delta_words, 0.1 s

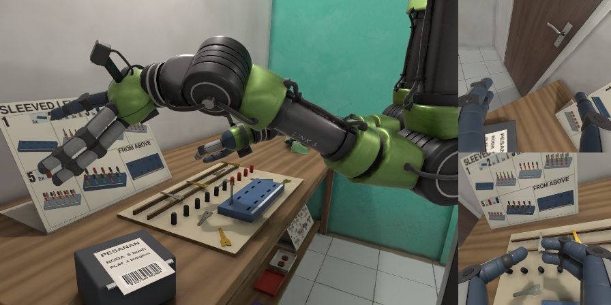R -67 224 753, -81 52 25, 40 20 90, 19, tips 0 -19 129, 12 18 131, -12 17 130. L -229 104 422, -84 50 -19, -39 -32 86, 126, tips 0 75 145, 12 -74 147, -12 -74 147. Base. Camera 364, 1 27 96, 100 -4 0

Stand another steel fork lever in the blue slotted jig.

R left 40 down 6 away 16 tipnear 7 tipright 17 open 1t500500500i500500500m500500500 L right 0i500500500 B500500500
